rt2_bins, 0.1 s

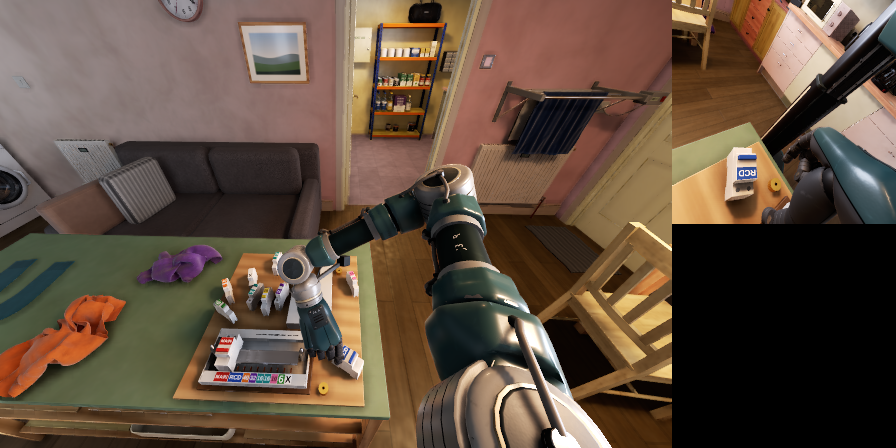R 312 -196 938, -1 -4 -100, -97 22 0, 39, tips 15 10 124, 15 84 126, 6 43 74, -10 40 66, -21 39 59. Base. Camera 120 -59 1495, 61 -49 -63, -63 -78 0

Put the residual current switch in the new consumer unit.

0 123 123 126 128 128 153 152 128 128 128 128 128 128 128 128 128 128 128 128 128 128 128 128 128 128
